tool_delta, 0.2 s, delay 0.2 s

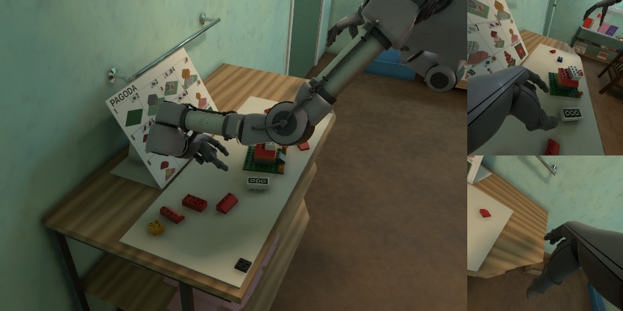R 402 590 1479, 6 100 8, -77 -1 63, 96, tips 15 -12 123, 26 105 124, 5 106 125, -16 106 122, -40 102 103. L -30 720 962, 72 69 -3, 6 -11 -99, 36, tips 15 -12 124, 24 -81 126, 5 -43 74, -11 -40 66, -27 -38 60. Base. Camera 1583, 0 59 81, 100 0 0

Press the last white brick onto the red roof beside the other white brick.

R500500500t500500500i500500500r500500500 L518509520480448543518t500512500i501488500m500500500r500500500l500500500 B500500500
